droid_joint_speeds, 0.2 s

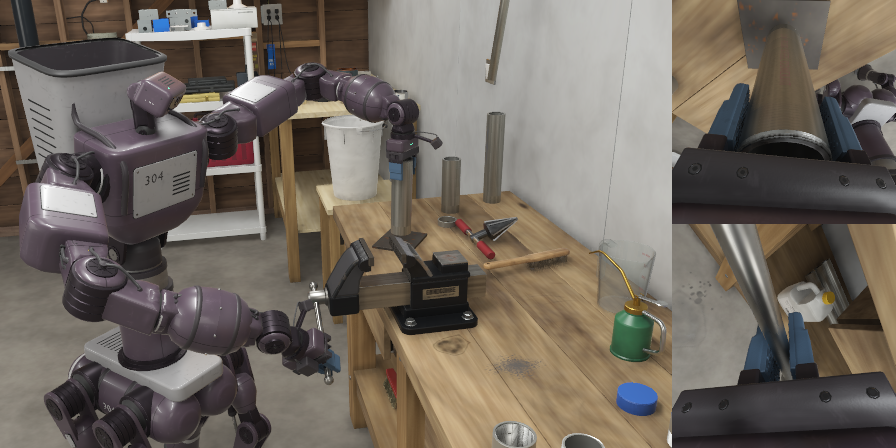R joints 75 45 -83 81 -82 22 -80, 718 -56 826, 32 66 -68, 76 24 60, 12. L joints 81 107 -77 99 105 -79 11, 533 564 1067, 0 0 -100, 0 -100 0, 60. Torso joints 202. Camera 1455 -1027 1613, -55 75 -36, 81 58 -3

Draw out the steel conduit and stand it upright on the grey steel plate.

[0.00, 0.00, 0.00, 0.00, 0.00, 0.00, 0.00, 1.00, -0.11, -0.04, -0.05, 0.02, -0.04, 0.17, 0.01, 0.47, 0.000]
